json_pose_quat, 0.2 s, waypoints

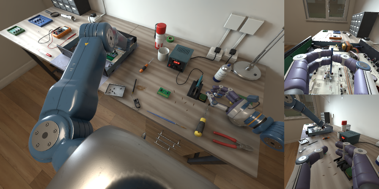R 518 -82 179, 41 90 -17, 91 -42 0, 19, tips 0 -18 145, 12 17 147, -12 18 147. L 603 682 121, -4 99 -15, 100 4 -1, 0, tips 0 9 130, 12 -7 131, -12 -7 131. Camera 135 35 607, 44 27 -86, 51 -86 -1
{"right": {"position": [0.518, -0.082, 0.179], "rotation": [0.348, -0.645, -0.413, -0.541], "gripper": 0.019, "thumb": [0.000, -0.018, 0.145], "index": [0.012, 0.017, 0.147], "middle": [-0.012, 0.018, 0.147]}, "left": {"position": [0.603, 0.682, 0.121], "rotation": [0.471, -0.526, -0.548, -0.448], "gripper": 0.000, "thumb": [0.000, 0.009, 0.130], "index": [0.012, -0.007, 0.131], "middle": [-0.012, -0.007, 0.131]}}

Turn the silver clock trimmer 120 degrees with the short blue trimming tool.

{"right": {"rotation": [0.349, -0.644, -0.413, -0.541], "thumb": [0.000, -0.019, 0.145], "index": [0.012, 0.018, 0.146], "middle": [-0.012, 0.018, 0.146]}, "left": {"position": [0.604, 0.683, 0.116], "rotation": [0.462, -0.537, -0.538, -0.456], "thumb": [0.000, -0.004, 0.119], "index": [0.012, 0.003, 0.124], "middle": [-0.012, 0.003, 0.124]}}
